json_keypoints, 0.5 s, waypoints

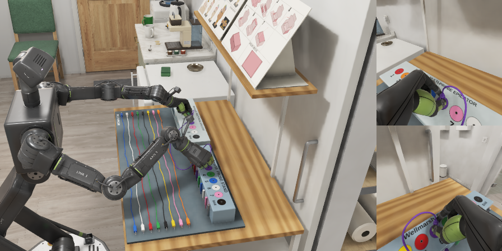R 709 -197 120, 45 35 -82, 61 -79 0, 0, tips 16 35 124, 16 56 125, 6 45 62, -10 43 56, -22 42 51. L 708 180 110, 46 -36 -81, -62 -79 0, 0, tips 16 -37 124, 16 -58 126, 6 -45 63, -10 -43 56, -22 -42 51. Base. Camera 342 -1471 1148, 18 82 -54, 98 -20 2
{"right": {"points": [654.6, -239.1, 217.9, 702.7, -188.7, 119.7, 715.2, -204.8, 119.6], "thumb": [16.3, 35.5, 123.9], "index": [16.0, 56.5, 124.9], "middle": [6.4, 45.1, 62.3], "ring": [-10.1, 43.1, 55.9], "little": [-22.0, 42.1, 50.9]}, "left": {"points": [653.4, 222.8, 207.5, 701.9, 171.9, 109.7, 714.3, 187.6, 109.7], "thumb": [16.3, -37.3, 124.2], "index": [15.9, -57.6, 126.2], "middle": [6.1, -44.8, 62.7], "ring": [-10.4, -42.9, 55.6], "little": [-22.0, -41.7, 50.9]}, "base": [0.0, 0.0, 0.000]}

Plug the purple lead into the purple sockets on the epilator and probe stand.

{"right": {"points": [654.7, -238.5, 218.5, 702.9, -188.2, 120.3, 715.1, -204.0, 120.2], "thumb": [16.8, 47.1, 120.4], "index": [18.1, 44.8, 120.4], "middle": [6.4, 44.7, 62.6], "ring": [-10.4, 42.8, 55.6], "little": [-21.3, 41.3, 51.1]}, "left": {"points": [653.5, 222.4, 204.0, 701.4, 171.6, 105.9, 713.7, 187.3, 105.8], "thumb": [19.2, -64.4, 111.9], "index": [22.0, -27.7, 111.3], "middle": [6.1, -44.9, 62.7], "ring": [-10.6, -42.6, 55.8], "little": [-21.5, -41.2, 50.7]}}
